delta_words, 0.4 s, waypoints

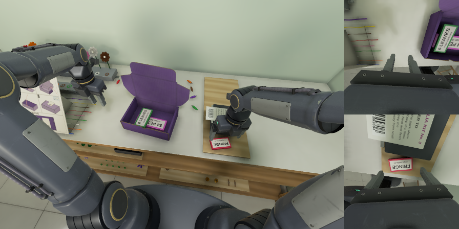R 215 560 308, 0 100 0, 99 0 10, 103. L -317 507 445, 0 100 0, 96 0 -26, 36. Base. Camera 1403, 0 80 60, 100 0 0

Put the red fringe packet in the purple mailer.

R left 2 down 47 tipaway 0 L right 0 B500500500
